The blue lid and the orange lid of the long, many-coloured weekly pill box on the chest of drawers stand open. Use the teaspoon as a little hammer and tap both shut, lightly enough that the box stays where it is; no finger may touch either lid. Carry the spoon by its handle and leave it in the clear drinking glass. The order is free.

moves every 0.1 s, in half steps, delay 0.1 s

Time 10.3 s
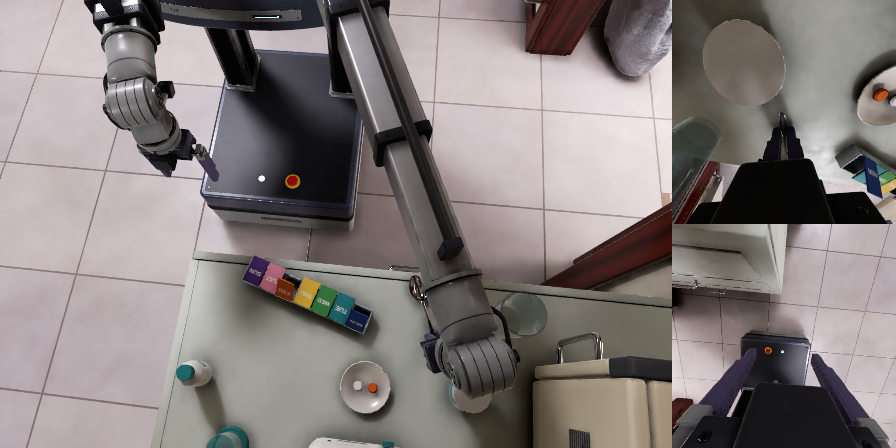C572 R421708344500600500401500511080e416645369 L530706269494597522404500472007e527645279

hold
L496492518509500503500
L492486535518496504500
L487482548521488506500
L480484555519478507500
L479488548511468506500
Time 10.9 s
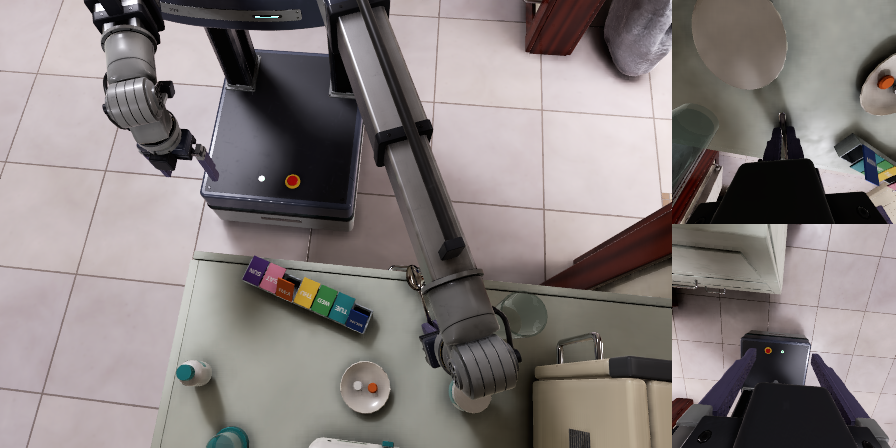C572 R421708344500600500401500511080e416645369 L528705274490595530405500469007e528645279

L480492537506462502500
R500498500 L479492529506458502500
L478492526505458504500
L475492523505460504500
L474492520505460504500
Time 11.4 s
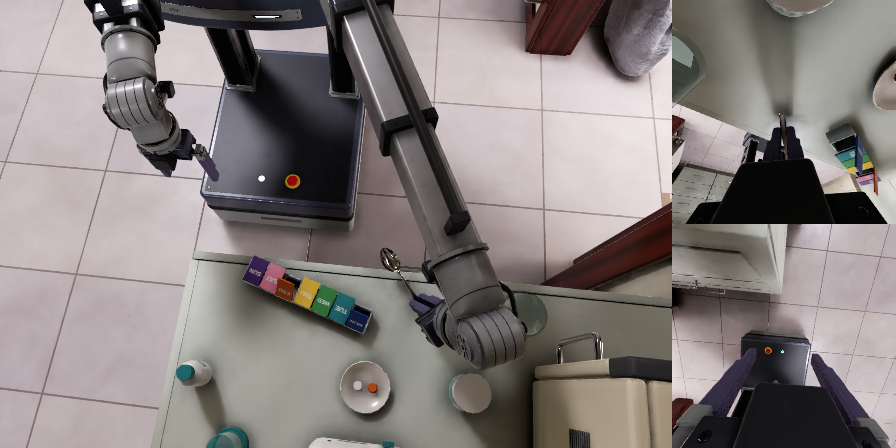C572 R421708344500600500401500511080e416645369 L523703283477592532419500441007e530645288

L472490520506460506500
L472488520505460508500
L468486518507460511500
L465484515507462511500
L462480512507464515500
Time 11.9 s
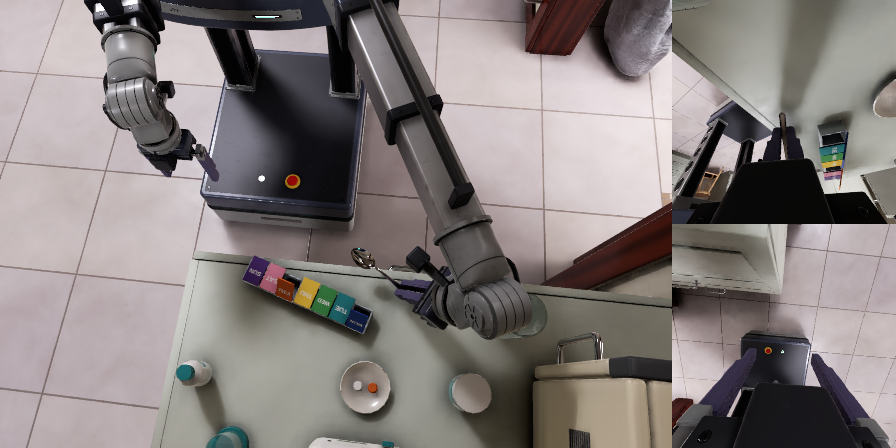C572 R421708344500600500401500511080e416645369 L516701288462589525444500417007e532645296

L460476511508464518500
L457470508509466522500
L456468505509466522500
L468476495505466517500
L485486488501462509500
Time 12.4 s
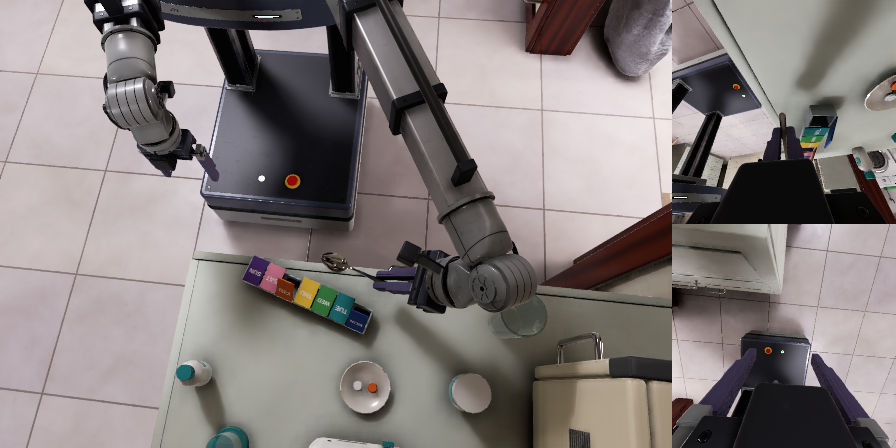C572 R421708344500600500401500511080e416645369 L506695290442580517472500404007e533645303

L500494483499460502500
L506498483500458500500
L511498481500458500500
L515498482500458500500
L521500482498460499500
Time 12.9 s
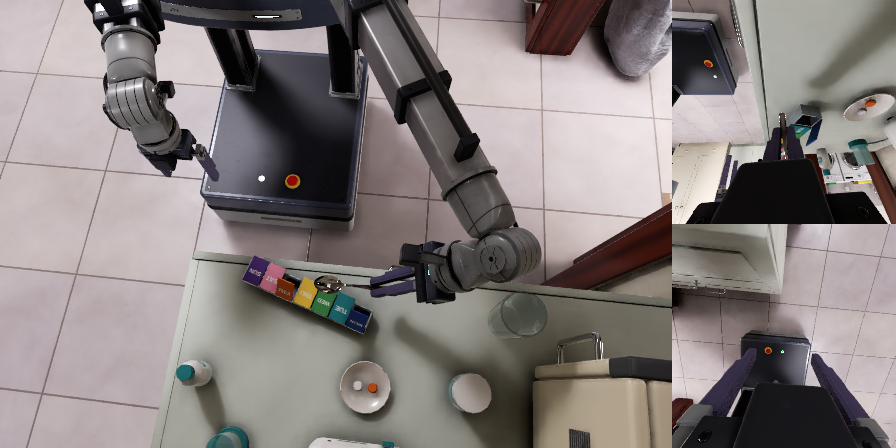C572 R421708344500600500401500511080e416645369 L506694286437578497506500400007e535645312

L523500483499460497500
L529500485501460498500
L530500487501460498500
L529500491501466498500
L521500495501476498500
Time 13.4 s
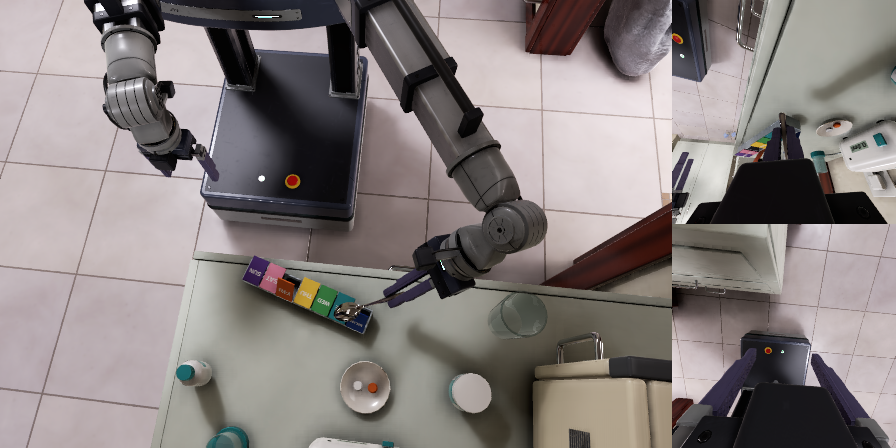C572 R421708344500600500401500511080e416645369 L512694282443578476540500408007e537645320

L512498496500486500500
L504498499
hold
hold
hold
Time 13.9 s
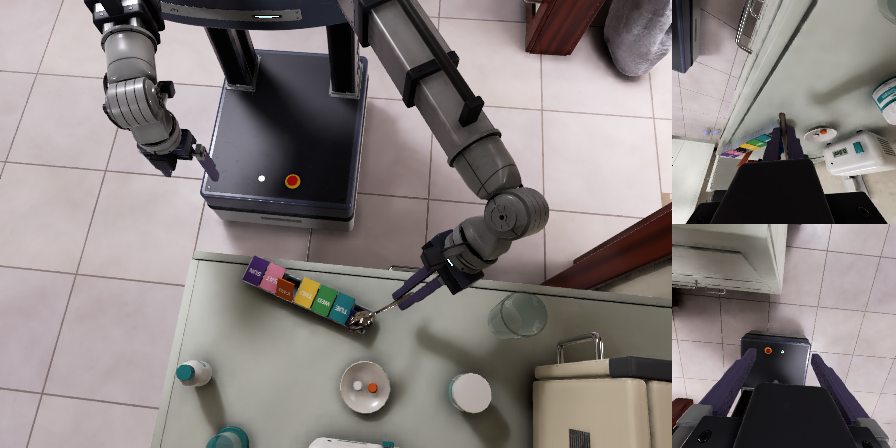C572 R421708344500600500401500511080e416645369 L515695282446578469550500414007e538645323

hold
L495500502499500497500
L493504508502500494500
L501522522509500482500
L514538533517500470500
L516544531522500463500
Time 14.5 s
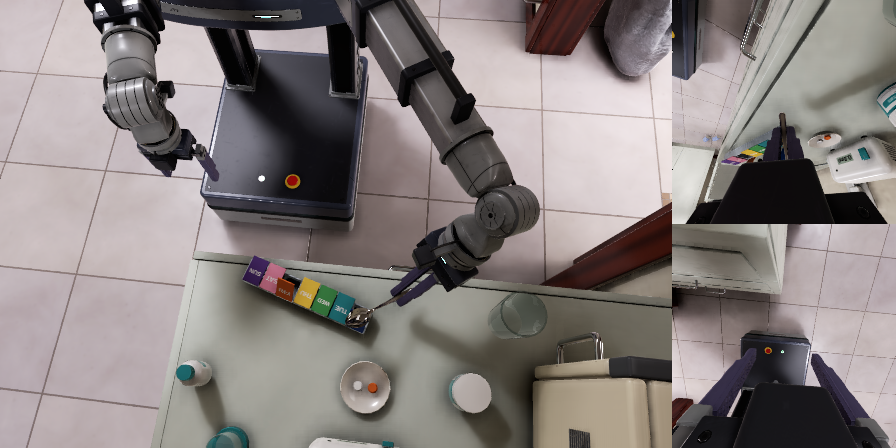C572 R421708344500600500401500511080e416645369 L516699285455585473550500414007e534645325

L513536524521500465500
L499510515507500488500
L480482508491500514500
L456462505481500529500
L433456508480500533500
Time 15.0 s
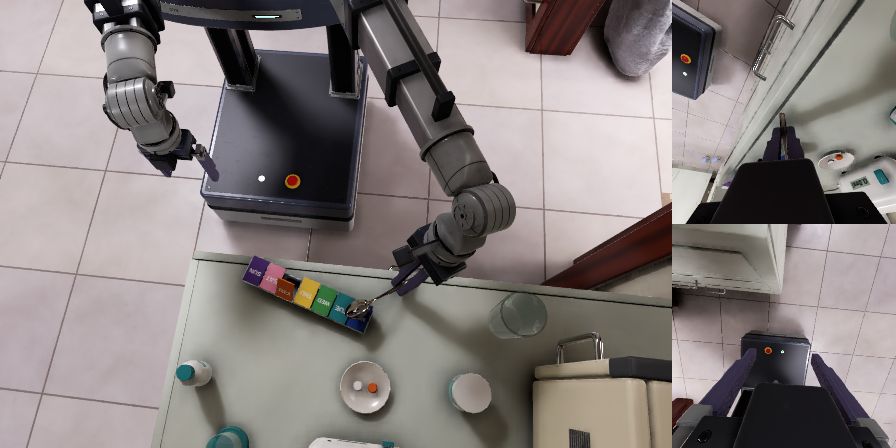C572 R421708344500600500401500511080e416645369 L515701289461589477550500414007e529645325

L417464513487500525500
L410474519492500516500
L407486522
L412492526497500503500
L426496522
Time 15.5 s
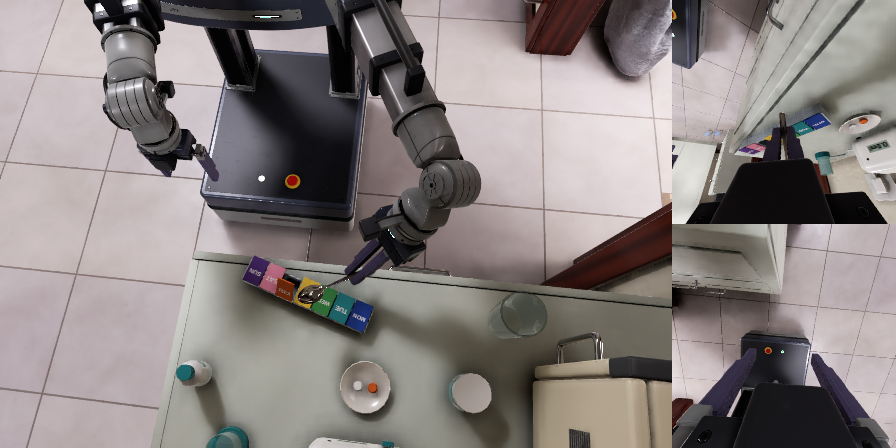C572 R421708344500600500401500511080e416645369 L494695292448580469550500414007e520645335

L448500522501500498500
L480520525509500486500
L507536532516500472500
L518544532522502463500
L516538525521500465500
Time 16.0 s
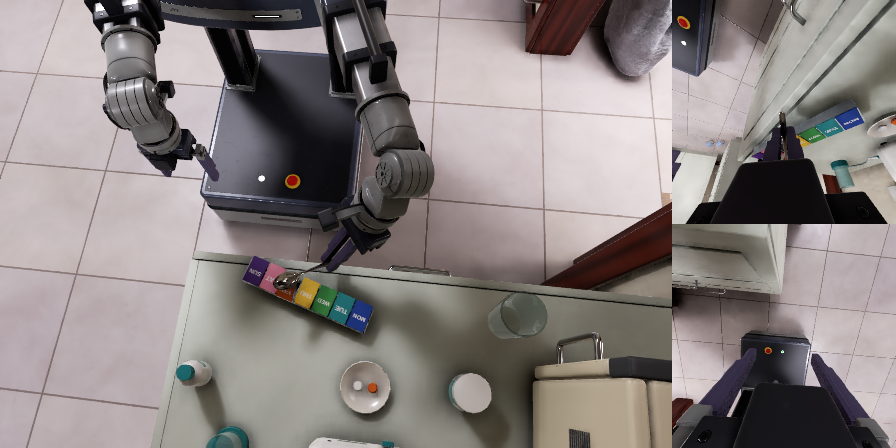C572 R421708344500600500401500511080e416645369 L487700299458587475550499414007e508645339

L507514511509500486500
L499488502495500509500
L497472497486500522500
L495468496484500526500
L495476496489500517500
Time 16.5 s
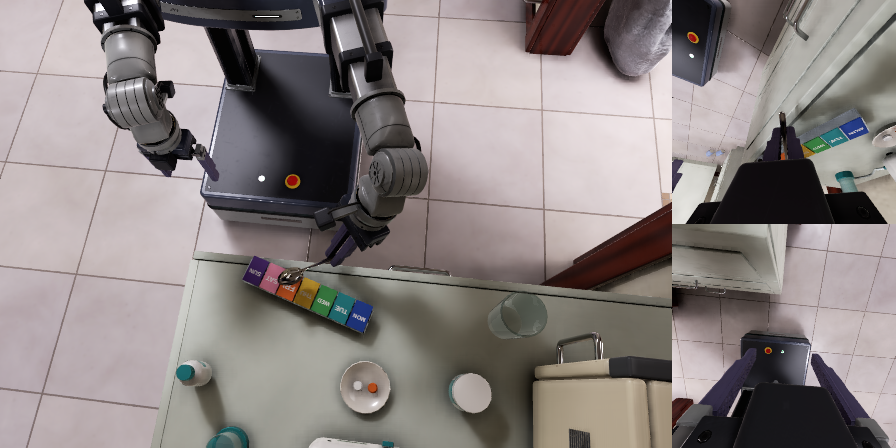C572 R421708344500600500401500511080e416645369 L488700301459588475550499413007e507645340

hold
L498496499499500502500
hold
hold
hold
L501494496494506500500
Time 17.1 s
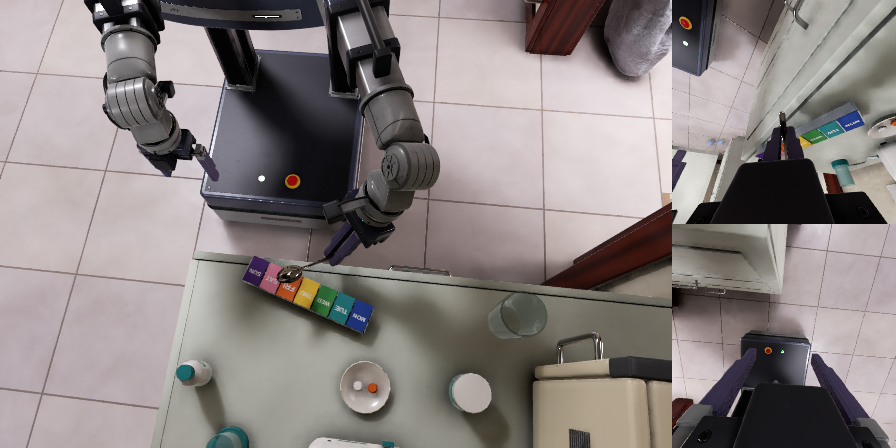C572 R421708344500600500401500511080e416645369 L488698301454584473550500413007e510645342

L505490493485512499500
L509486488477518498500
L512482485474522497500
L515482482470524495500
L515480482468524495500
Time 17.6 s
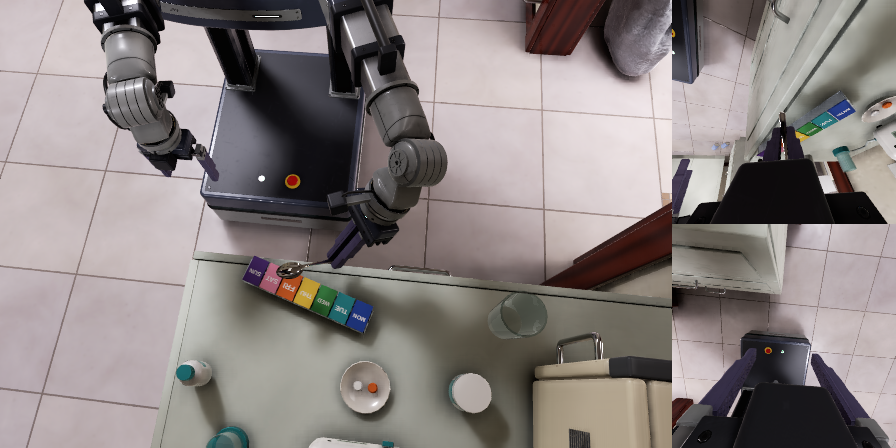C572 R421708344500600500401500511080e416645369 L489696298452581467540487409007e512645343

L515480482467524492500
L518478481467522492500
L518478481467522490500
L519478481467520490500
L519478481466520488500
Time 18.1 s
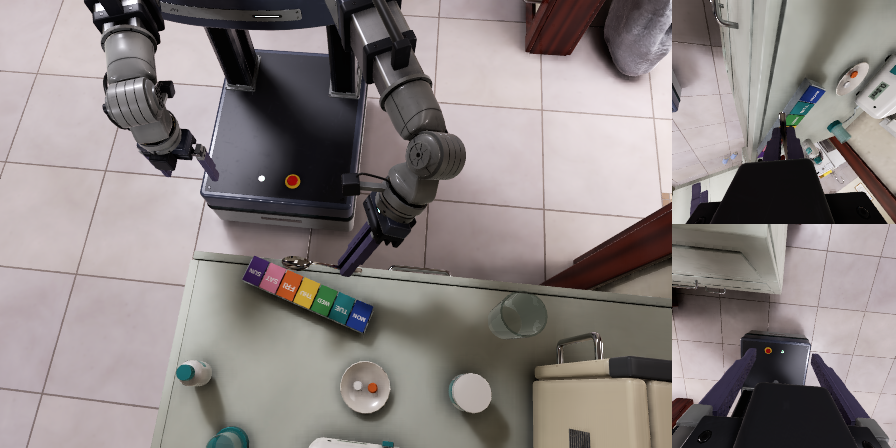C572 R421708344500600500401500511080e416645369 L494691294449574456520460411007e517645345

L521476482466520488500
L521476482467518486500
L525476484467516486500
L525476484467516484500
L525474484467516484500
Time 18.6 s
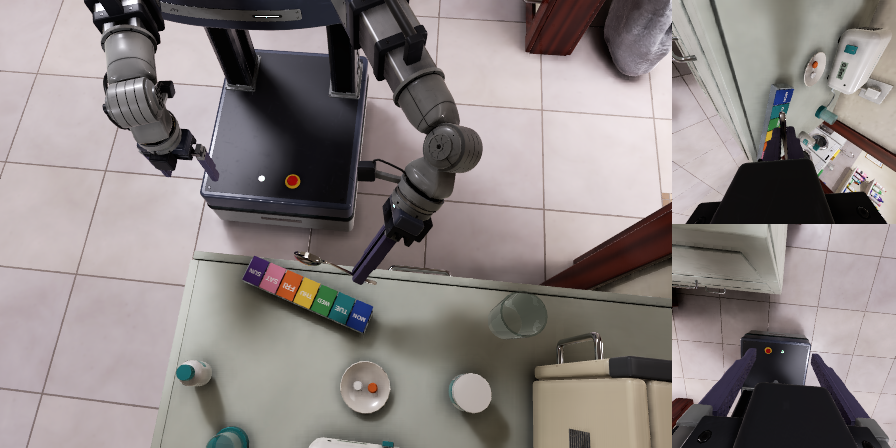C572 R421708344500600500401500511080e416645369 L499686289448565444500435424007e521645347

L527474484468516482500
L530474483466514481500
L531474484467512480500
L531474486467512480500
L531472486468510478500
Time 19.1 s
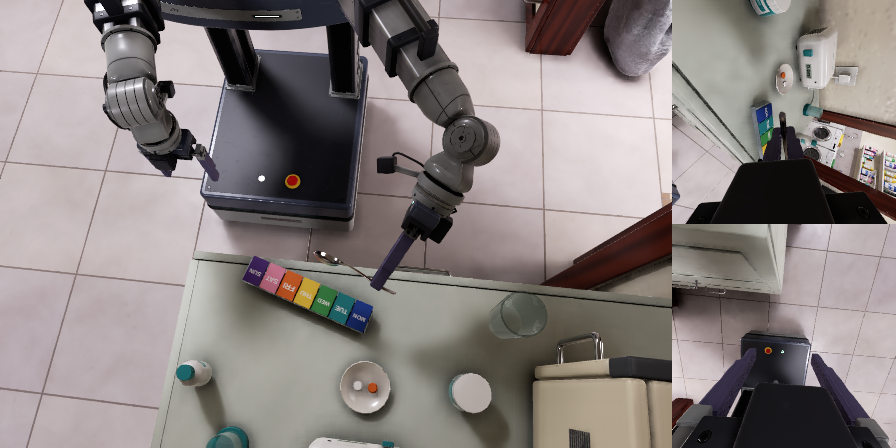C572 R421708344500600500401500511080e416645369 L507680285450556434479418446007e526645349

L533472486468510478500
L534474487468508476500
L534474487468508476500
L536472488469508474500
L538472488469506474500
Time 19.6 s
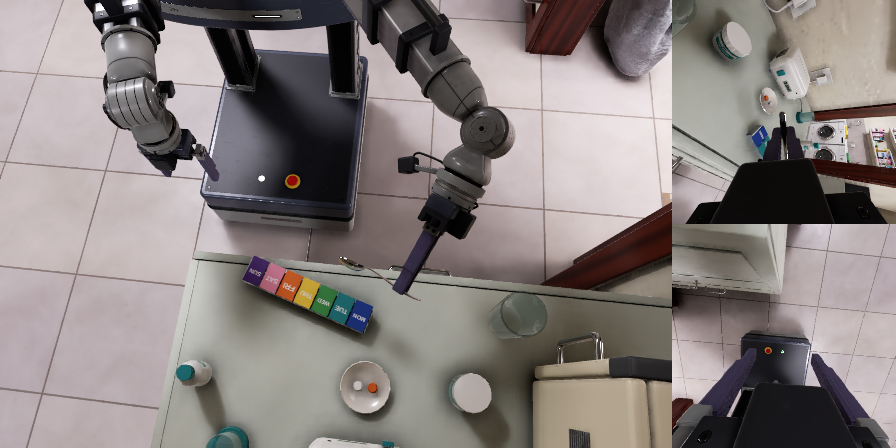C572 R421708344500600500401500511080e416645369 L515674282454546424459413472007e531645351

L538472488471504475500
L539472491472504473500
L541472491472504471500
L541472491472502471500
L543472492473500469500
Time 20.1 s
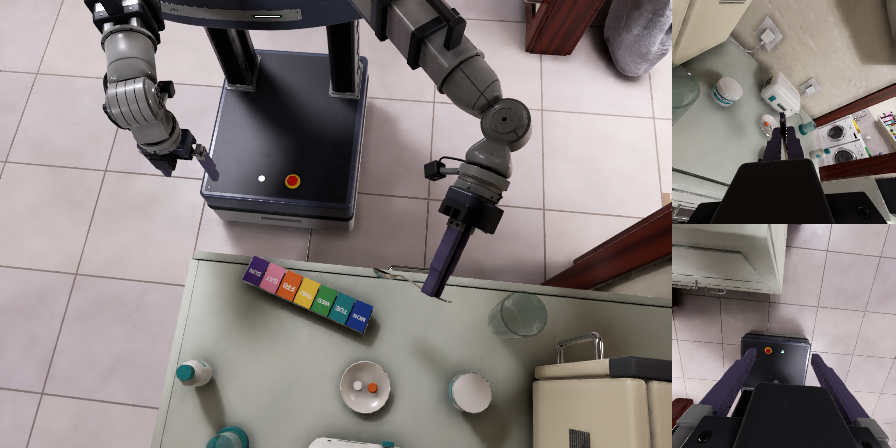C572 R421708344500600500401500511080e416645369 L525668279460536416438422496007e536645353

L543472494473500469500
L543474494475500470500
L546474495475498468500
L548472496475496468500
L546472497478496467500
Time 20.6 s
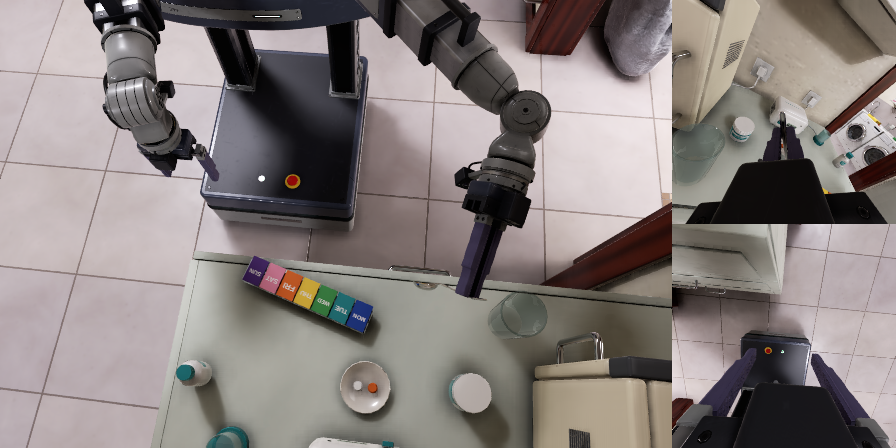C572 R421708344500600500401500511080e416645369 L536662278468526409419442511007e541645355

L547474498478496467500
L547474498478494467500
L549474501481494465500
L548474502481492465500
L552474504481492465500
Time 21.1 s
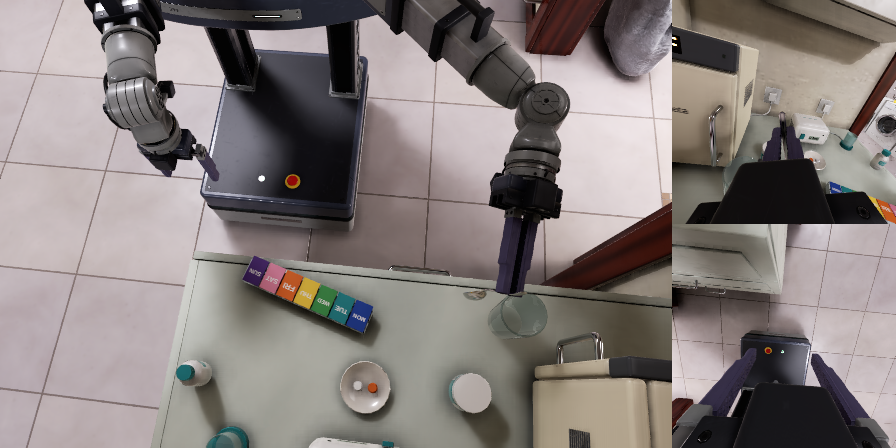C572 R421708344500600500401500511080e416645369 L548656277478517404406470516007e546645357

L548474502482492466500
L542478502487492472500
L531484503491494478500
L516490502494496487500
hold
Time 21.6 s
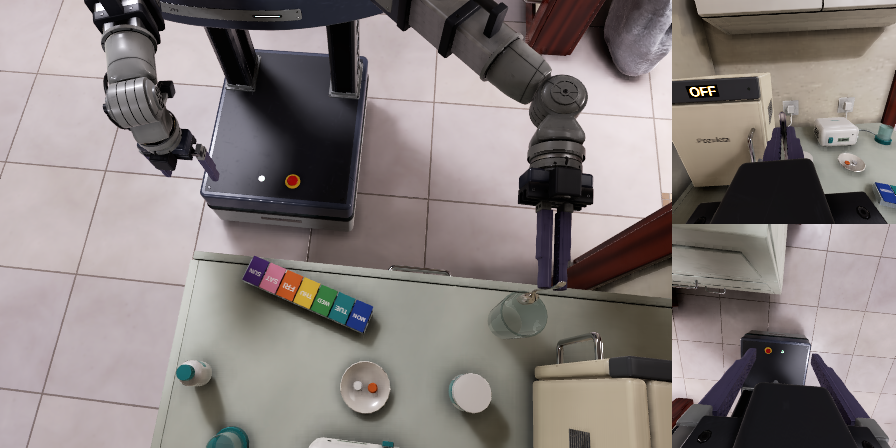C572 R421708344500600500401500511080e416645369 L560651278488509401401498512007e551645359

hold
hold
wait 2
R498508499e500510500 L498508499e500510500
R498522499e500524500 L498522499e500524500
R498534499e500536500 L498534499e500536500
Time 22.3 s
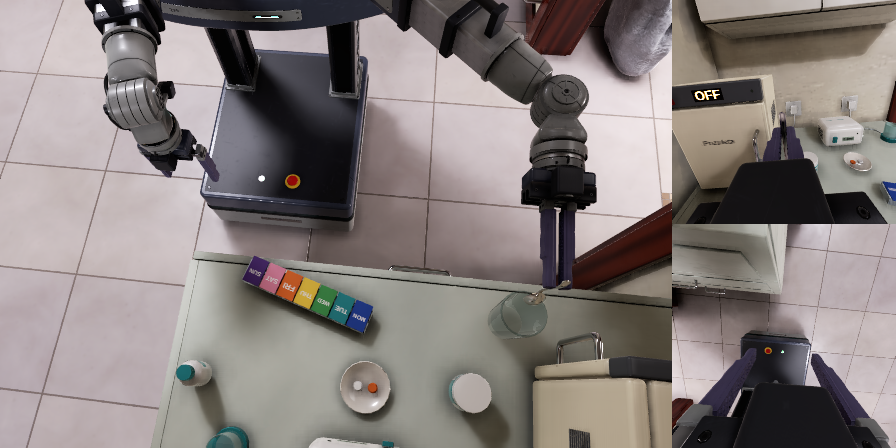C572 R421709344500600500401500511080e416646369 L560652278489508401401500511007e551646359

R499530502e500532500 L497530501e500532500
R499516502e500518500 L499516502e500518500
hold
hold
L498498499
hold
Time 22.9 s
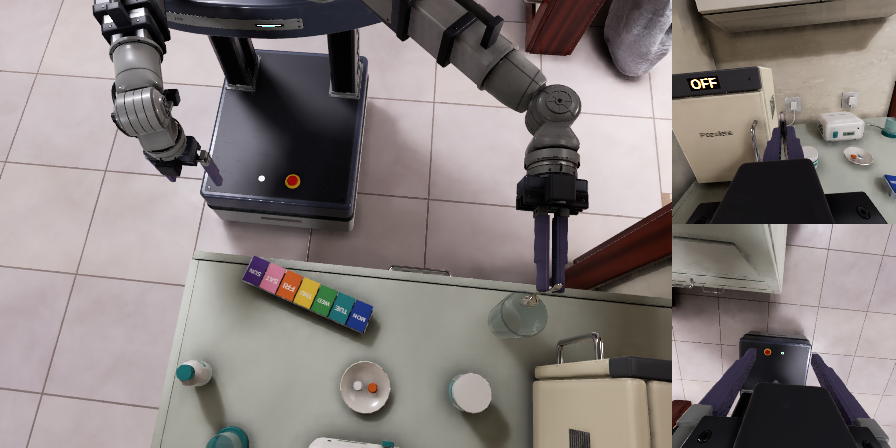C572 R421714345500600500401500511080e416651369 L560657278489508401401500511007e551651359

hold
L498514495507500498500
L496530488514500497500
L494548481522500497500
L494558476529500498500
L496566475531500496500
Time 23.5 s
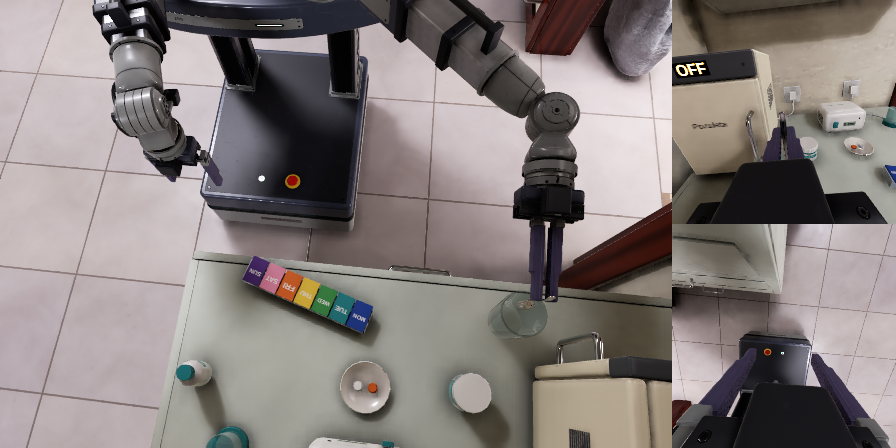C572 R421714345500600500401500511080e416651369 L560663275489519402401500511007e550651356

L496564475531500496500
L494554481527500497500
L495542485520500497500
L497530490516500497500
L498522493511500498500
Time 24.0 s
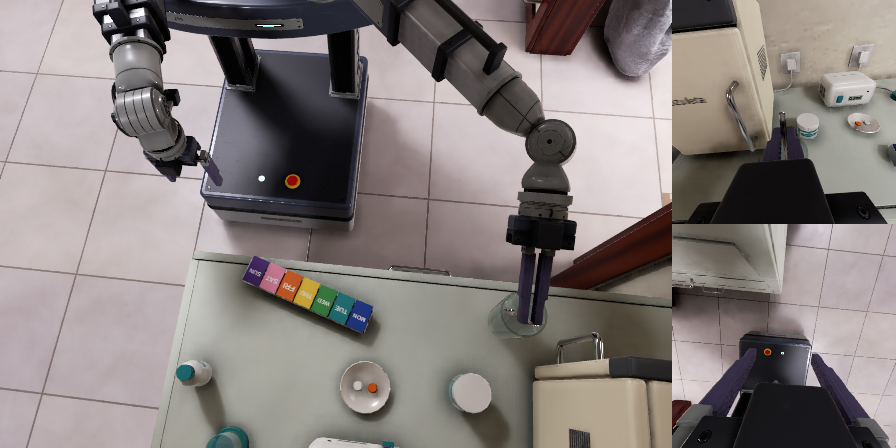C572 R421714345500600500401500511080e416651369 L559677270490540409401500511007e550651348

hold
hold
L500500500502500501500
hold
L500498500500500500500
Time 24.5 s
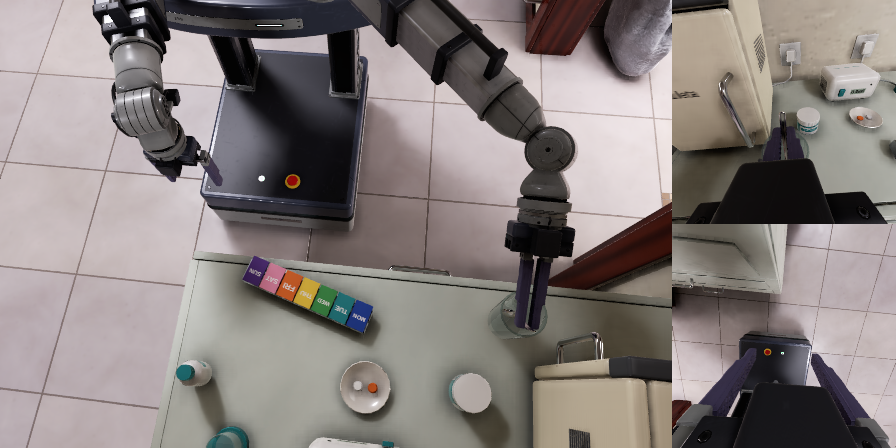C572 R421714345500600500401500511080e416651369 L559679269490544411401500511007e550651345

L497496501500500500510
hold
hold
hold
hold
hold
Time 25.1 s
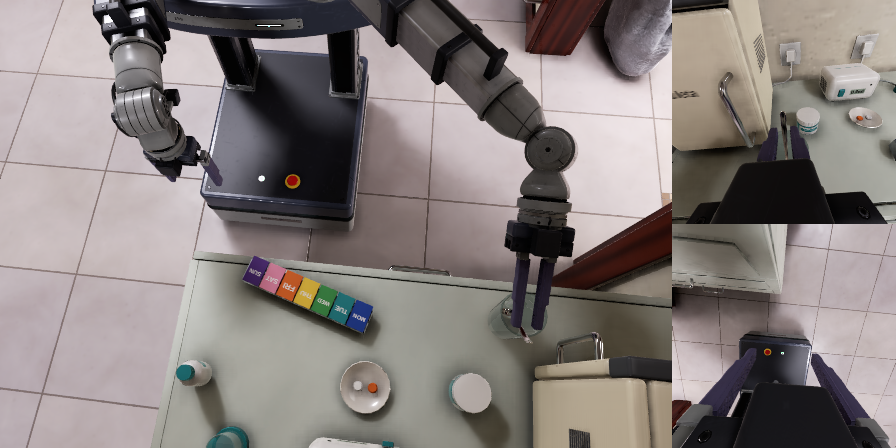C572 R421714345500600500401500511080e416651369 L559679270490544411401500511017e550651345

L501490509496500501500
L503478527491500501500
L505466551485500501540
L506458572480500501540
L509458588480500501540
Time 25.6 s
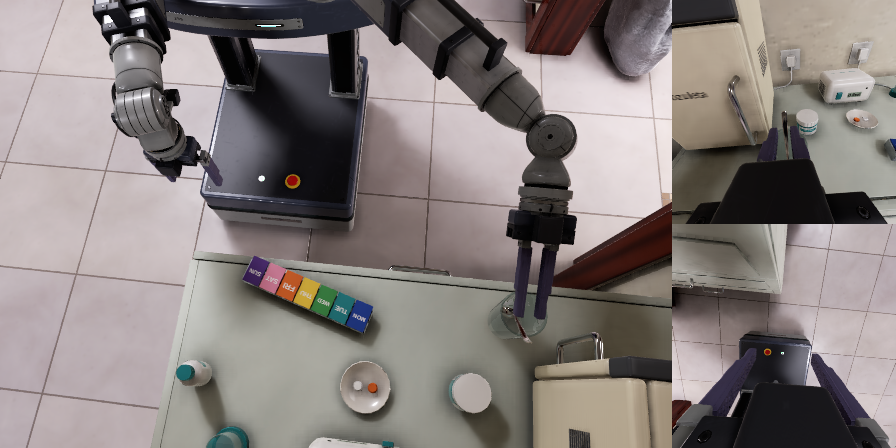C572 R421714344500600500401500511080e416651369 L560676274489539408401500511017e550651351

L509462594482500502540
L507470586487500502540
L507480570491500501540
L505488544496500501533
L501494520
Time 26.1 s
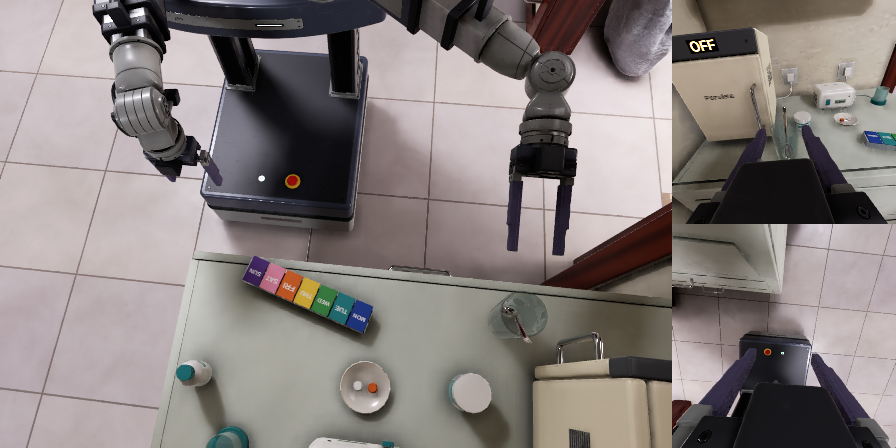C572 R421714345500600500401500511080e416651369 L562668295489526404401500511056e550651373

hold
hold
hold
hold
hold
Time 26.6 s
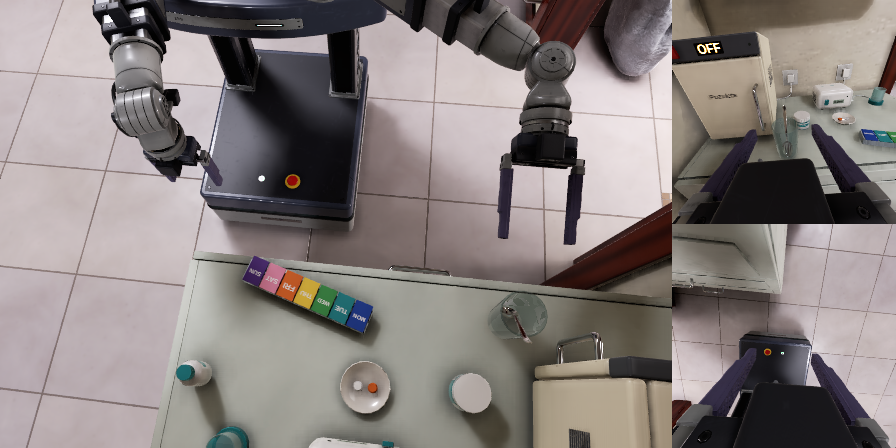C572 R421714345500600500401500511080e416651369 L562668298489526404401500511080e550651375

hold
hold
hold
hold
hold
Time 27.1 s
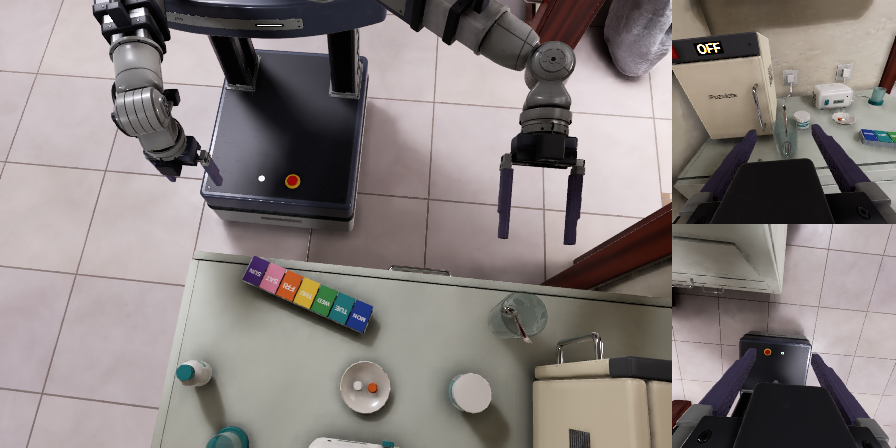C572 R421714345500600500401500511080e416651369 L562668298489526404401500511080e550651375

hold
hold
L498498499
done
